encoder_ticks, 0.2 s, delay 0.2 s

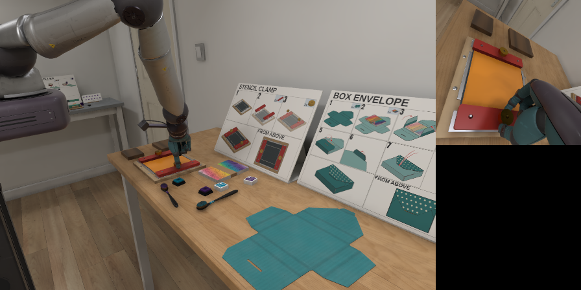R joints 47 79 41 106 -32 8 -68, 461 37 38, -1 -1 -100, 42 91 -1, 10, tips 13 29 124, 16 65 125, 6 43 68, -10 40 60, -21 39 54. Torso joints 829. Base. Camera 68 -863 419, 50 80 -32, 83 -55 -8
2585,2943,2517,3249,1680,2144,1280,10,13,29,124,16,65,125,6,43,68,-10,40,60,-21,39,54,829,0,0,2048

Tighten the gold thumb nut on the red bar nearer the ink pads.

2376,2869,2381,3409,2181,1553,1538,0,21,62,110,20,35,112,6,44,64,-10,41,57,-21,41,51,830,0,0,2048
